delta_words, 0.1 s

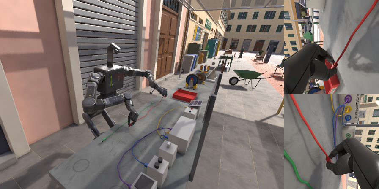R -58 613 892, -30 73 -61, 90 0 -44, 0, tips 15 37 124, 17 60 126, 6 44 65, -10 41 57, -21 40 52. L 300 610 1479, 40 73 55, -81 0 58, 0, tips 14 -37 124, 18 -59 126, 6 -44 64, -10 -41 57, -22 -41 52. Base. Camera 653, 2 38 93, 100 -5 0

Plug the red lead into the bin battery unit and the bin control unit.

R right 12 up 35 away 12 ccw 13 open 1t502510497i501486495m500500498r500501499l500500499 L left 9 up 37 near 23 cw 13t502491498i499511496m500499499r500500500l500500500 B500500500
